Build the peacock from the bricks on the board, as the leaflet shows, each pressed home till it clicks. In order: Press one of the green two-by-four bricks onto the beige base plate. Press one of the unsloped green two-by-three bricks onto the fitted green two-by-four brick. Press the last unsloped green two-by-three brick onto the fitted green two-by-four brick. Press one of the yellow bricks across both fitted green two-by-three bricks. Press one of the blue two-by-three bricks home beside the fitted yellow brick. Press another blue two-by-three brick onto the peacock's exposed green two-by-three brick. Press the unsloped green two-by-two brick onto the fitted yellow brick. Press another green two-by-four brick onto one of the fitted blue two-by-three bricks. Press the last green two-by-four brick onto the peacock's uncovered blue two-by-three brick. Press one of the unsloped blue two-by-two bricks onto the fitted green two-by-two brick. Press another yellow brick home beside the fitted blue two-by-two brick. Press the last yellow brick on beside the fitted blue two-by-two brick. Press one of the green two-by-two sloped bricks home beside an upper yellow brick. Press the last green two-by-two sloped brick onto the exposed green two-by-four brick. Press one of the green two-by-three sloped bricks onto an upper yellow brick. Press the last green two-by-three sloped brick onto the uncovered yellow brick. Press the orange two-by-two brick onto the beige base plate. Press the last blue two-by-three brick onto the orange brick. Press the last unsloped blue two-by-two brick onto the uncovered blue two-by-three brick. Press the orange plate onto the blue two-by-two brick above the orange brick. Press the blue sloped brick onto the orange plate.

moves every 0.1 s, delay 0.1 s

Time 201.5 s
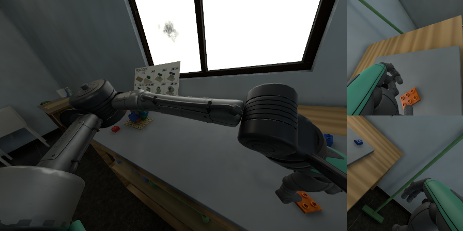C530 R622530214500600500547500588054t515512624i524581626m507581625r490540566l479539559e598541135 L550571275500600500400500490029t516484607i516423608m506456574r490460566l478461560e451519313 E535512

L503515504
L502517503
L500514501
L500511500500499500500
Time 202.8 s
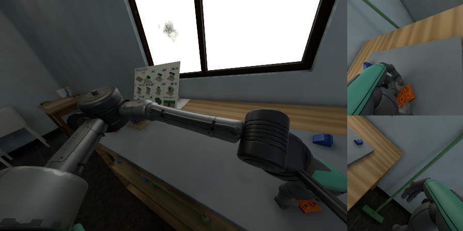C530 R622530214500600500547500588054t515512624i524581626m507581625r490540566l479539559e598541135 L551580276500600500401500489021t517478606i517428608m506456574r490460566l478461560e452524314 E535512

Lt500499500i500505500
Lt499504500i500505500
Li501505500
Li501505500
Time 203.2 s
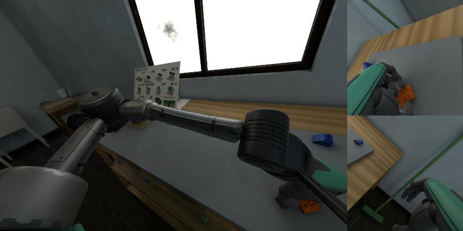C530 R622530214500600500547500588054t515512624i524581626m507581625r490540566l479539559e598541135 L551580276500600500401500489020t516480606i517434608m506456574r490460566l478461560e452524314 E535512

Li501505500
Li500505500
Lt500501500i500505500
Li500505500
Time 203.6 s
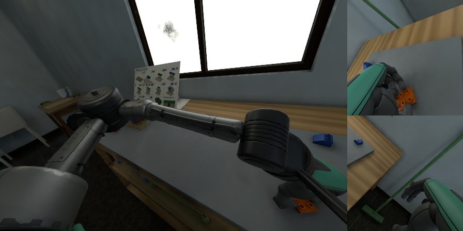C530 R622530214500600500547500588054t515512624i524581626m507581625r490540566l479539559e598541135 L551580276500600500401500489019t516482606i518439608m506456574r490460566l478461560e452524314 E535512

Lt500497500i500502499l501500499
Lt500491499i501506496m500500497r500500497l501499498
Lt501486497i502510493l501500497
Lt501487496i503513492m500500497r500500497
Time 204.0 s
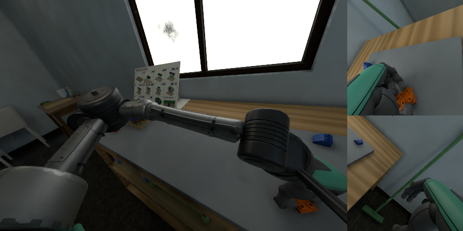C530 R622530214500600500547500588054t515512624i524581626m507581625r490540566l479539559e598541135 L551580276500600500401500490017t517479608i518437609m506456572r490460564l479461558e452524314 E535512

Li503516490m500500497r500500497l501500497
L500502500t500490495i503516491m500500497r500500497
Lm500500497r500500497l501500498
Lm500500497r500500497l500500498
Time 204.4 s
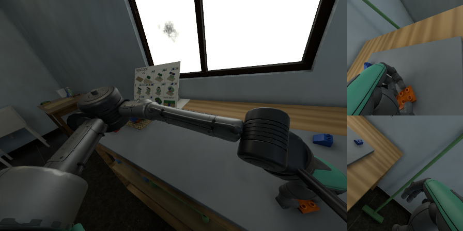C530 R622530214500600500547500588054t515512624i524581626m507581625r490540566l479539559e598541135 L551579276500600500401500490016t517478608i517436609m506456568r490460561l480461555e452524314 E535512

hold
Lt499491495m500500497r500499497l500500498
hold
Lm500500497l500499498
hold
Lm500499498r499499499
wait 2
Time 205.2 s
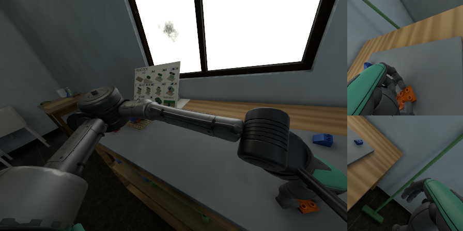C530 R622530214500600500547500588054t515512624i524581626m507581625r490540566l479539559e598541135 L551579276500600500401500490017t517478608i517436609m506456563r490459557l479460552e452523314 E535512

L498495501t498491495r500498499l500499499
L495487504500497500500
L484480514500491500500e480490498
L472479523500485500500e466490497
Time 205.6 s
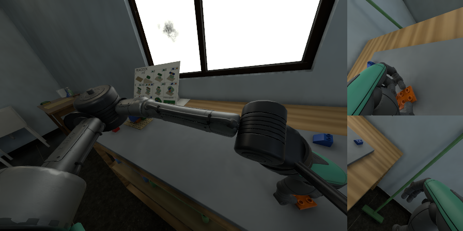C530 R622530214500600500547500588054t515512624i524581626m507581625r490540566l479539559e598541135 L548575279500600500401500484017t517478609i517437609m506455563r490457556l478459551e447521313 E535512

L460484533500478500500e455493494
L453490540500474500500e448499491
L449493543500472501500e447505488
L449493544500471501500e450508485
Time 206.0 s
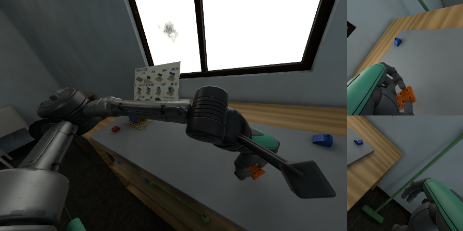C530 R622530214500600500547500588054t515512624i524581626m507581625r490540566l479539559e598541135 L526569297501600500417500445017t516478609i517437609m506455563r490457556l478459551e426521309 E535512

L450492544500471501500e454508483
L449493543500472501500e458510480
L449494543500472501500e463512479
L449493543500471501500e468511480
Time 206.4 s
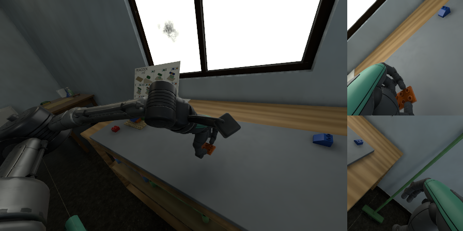C530 R622530214500600500547500588054t515512624i524581626m507581625r490540566l479539559e598541135 L507567313501600500442500418017t516478609i517437609m506455563r490457556l478459551e407526300 E535512

L449493543500471501500
L449493544500471501500
L449494544500471502500
L449493544500472502500t498490493
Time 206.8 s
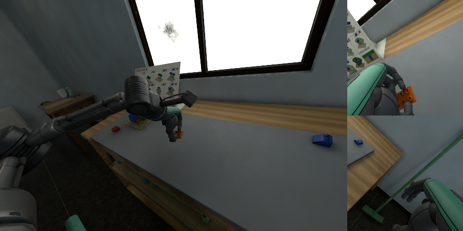C530 R622530214500600500547500588054t515512624i524581626m507581625r490540566l479539559e598541135 L485564332501600499481499402017t516478609i517437609m506455563r490457556l478459551e397531293 E535512

L449493544501472501500
L449493544501471501500
L449493544500471501500
L449493544500471501500
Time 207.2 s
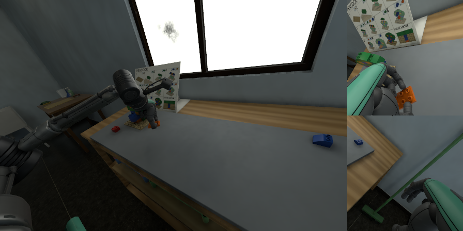C530 R622530214500600500547500588054t515512624i524581626m507581625r490540566l479539559e598541135 L463561350501600499523499403017t515477609i517436609m506455563r490457556l478459551e393533289 E535512

L449493544501471501500
L450493544501471501500
L450493544500472501500
Re501500500 L451494544500472501500e513490513
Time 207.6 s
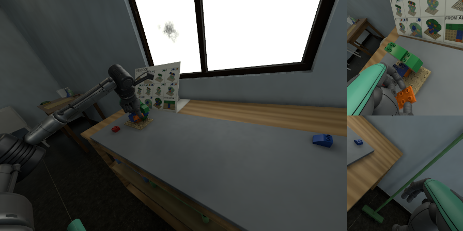C530 R622530214500600500547500588054t515512624i524581626m507581625r490540566l479539559e598541135 L441558369502600499561498421017t515477609i518436609m506455563r490457556l478459551e396532292 E535512

L458499539501476502500e515491514
L468504532501481502500e514493513
L482509521501488501500e510497510
L494508512
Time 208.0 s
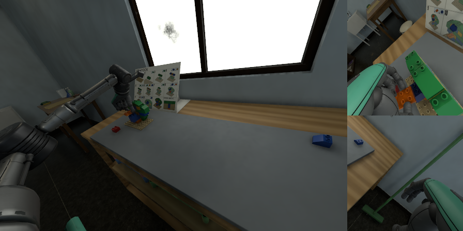C530 R622530214500600500547500588054t515512624i524581626m507581625r490540566l479539559e598541135 L427559382501600499581498441017t515477609i518436609m506455563r490457556l478459551e402529297 E535512

L499506505501498501500
L500502501
hold
hold
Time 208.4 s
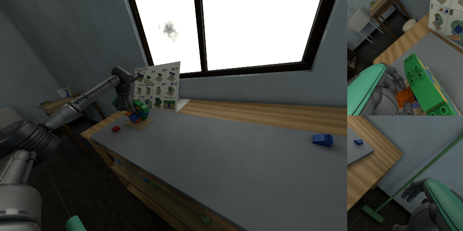C530 R622530214500600500547500588054t515512624i524581626m507581625r490540566l479539559e598541135 L427561383500600500582499443017t515477609i518436609m506455563r490457556l478459551e402529298 E535512

L498502501501496497500
L497504502501492495500
L498504501500494496500
L500502500
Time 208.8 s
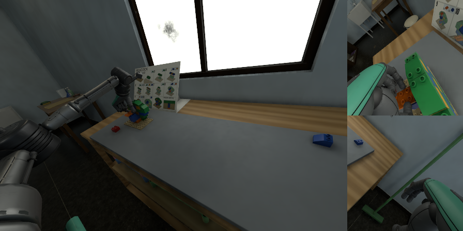C530 R622530214500600500547500588054t515512624i524581626m507581625r490540566l479539559e598541135 L426562384505600500586495449017t515477609i518436609m506455563r490457556l478459551e403529298 E535512

L500502500
L500503500
L500505500i503516492
L500506500
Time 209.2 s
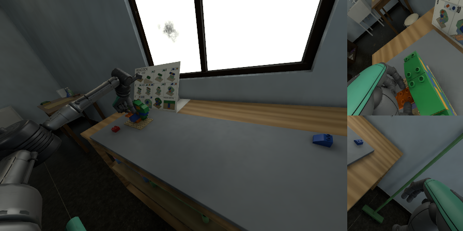C530 R622530214500600500547500588054t515512624i524581626m507581625r490540566l479539559e598541135 L426563384505600501586496449017t515477609i518436609m506455563r490457556l478459551e403529298 E535512

L499508501499500500500
L499510501
L499509501
hold
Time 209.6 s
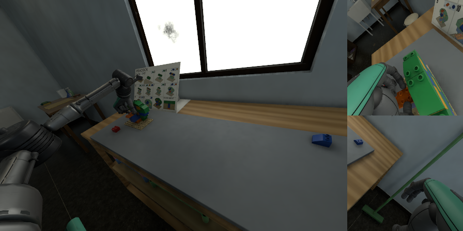C530 R622530214500600500547500588054t515512624i524581626m507581625r490540566l479539559e598541136 L426564384506600500586495449016t515477608i519436610m506455563r490457556l478459551e403529299 E535512

hold
L499507501
Lt499493496i501512495
L499504501t500498499i500505499
L499502500500500500500t500501500i500499500
L499501500t500502500
L499499499t500503500i500498500
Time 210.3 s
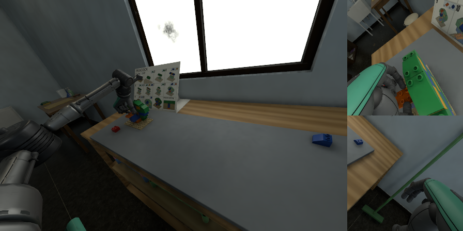C530 R622530214500600500547500588054t515512624i524581626m507581625r490540566l479539559e598541135 L426564384506600500586496449017t515477608i518436609m506455563r490457556l478459551e402529298 E535512

L499493497t500503500i500497500
L497486495t500505500i500493500m500500502r500501501l500501501
L493478491t499509504i498487499m500501506r500501502l501503503
L491474487t498512511i497484506r500502506l500501504
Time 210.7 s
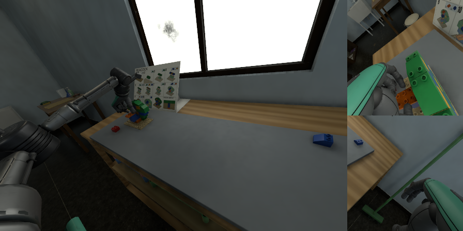C530 R622530214500600500547500588054t515512624i524581626m507581625r490540566l479539559e598541135 L425559382506600500586495449027t515483609i518428609m506456565r490458557l478460552e401529297 E535512

L492477488t499508510m500500506r500501504l500501503
L494485491t499504505i498493506m500500506r500503504l500499504
L497492496t500499498m500500505r500502503l501501504
Li500500501r500501503
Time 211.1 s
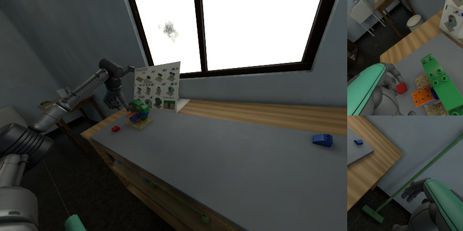C530 R622530214500600500547500588054t515512624i524581626m507581625r490540566l479539559e598541135 L422552378506600501586496449041t514492618i515415616m506456572r490460562l478460556e399529295 E535512

Lt501499498m500500502r500500502l501501502
Ll500500502
Lr500500501
Lt501503502i501497503m500500504
Lt502509506i503490507m499495522r500499501
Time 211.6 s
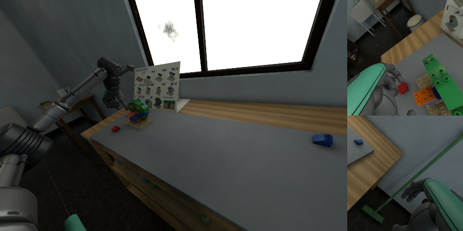C530 R622530214500600500547500588054t515512624i524581626m507581625r490540566l479539559e598541135 L422552378506600500586495449040t515491616i515415617m506456575r490461565l479461560e399529295 E535512

Lt501515508i504486508m498472543
Lt495517505i505483504m499448544r500499501
Lt499512502i506489501m500448528
Lt501507500m502462509
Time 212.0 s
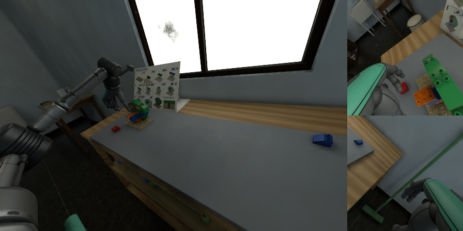C530 R622530214500600500547500588054t515512624i524581626m507581625r490540566l479539559e598541135 L422552378506600500586495449090t512509623i521396624m505412624r490460566l479461560e399529295 E535512

Lt503503500m502481501
Lt501502500
hold
hold
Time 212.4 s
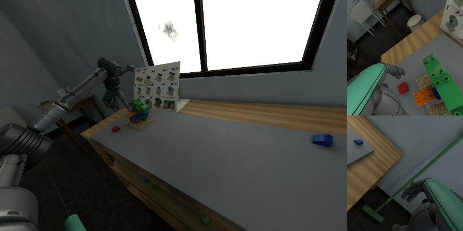C530 R622530214500600500547500588054t515512624i524581626m507581625r490540566l479539559e598541135 L422552378506600500586495449096t515512623i523394624m507394625r490460566l479461560e399529295 E535512

L501493499500501500500t500497501i500506501m500503500
L506487497500502500500t500492501i500512501m500509500
L519485492500506500500t500487501i500515501m500512500
L533487486500510500500t500489500i500512500m500512500
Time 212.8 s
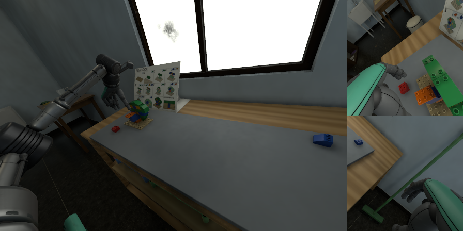C530 R622530214500600500547500588054t515512624i524581626m507581625r490540566l479539559e598541135 L426547376506600500584495445086t515505624i523406625m506401625r490460566l479461560e400528295 E535512

L547495480501514501500t500489500i500512500m500512500e503496501
L556503477501517501500t500487500i500505500m500512500e504497502
L560507475500518500500t500493500i500505500m500510500e506496504
L561509475499518500500t500495500i500503500m500505500e509496507
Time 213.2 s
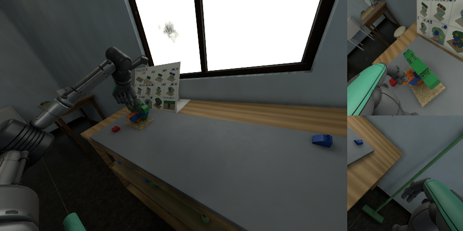C530 R622530214500600500547500588054t515512624i524581626m507581625r490540566l479539559e598541135 L449548367504600500569497427060t515491624i523416625m506416625r490460566l479461560e402526297 E535512

L561508475500519500500i500502500m500501500e513494509
L560508474500519499500t500490500i500505500m500504500r500500499l500500499e515494510
L560508474500519499500t500499500i500501500m500501500r499500500l501500500e519493512
L561508475500519500500t500491499i500505499m500506499r500500499l500500499e523492513
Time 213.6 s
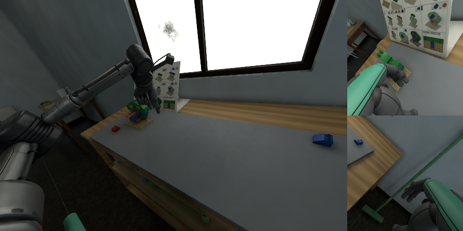C530 R622530214500600500547500588054t515512624i524581626m507581625r490540566l479539559e598541135 L475551356504600500546498411050t515485624i523420625m506419625r490460565l479461559e408524301 E535512

Re498498498 L561508475500519500500t500503500i500499500m500499500r500500501l500500501e528491513
L561508475500518500500m500499500e530492514
L560507475500518499500e533491513
L560508475500519500500
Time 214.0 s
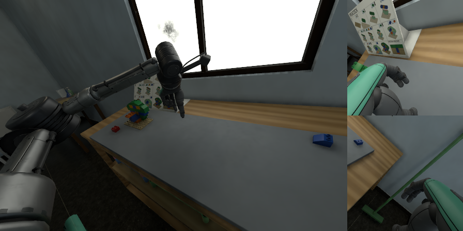C530 R622530214500600500547500588054t515512624i524581626m507581625r490540566l479539559e598541135 L501555346503600499520499402053t515487624i523420625m506419625r490460566l478461560e421520307 E535512

L560507475500519500500
L560508475500518500500l500500499e541494509
L561507475500518499500e542494506
L561507475500519499500e542496504
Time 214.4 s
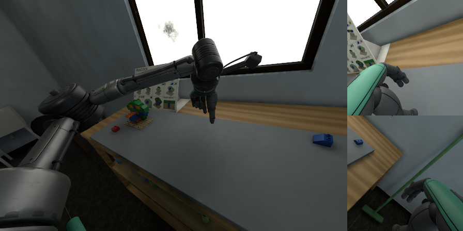C530 R622530214500600500547500588054t515512624i524581626m507581625r490540566l479539559e598541135 L531559334501600498488499401054t515488624i523419625m506419625r490460566l478461559e440518312 E535512

L560508475501519499500
L560509476501518500500
L561507476501518500500
L561507475501519499500e545503493
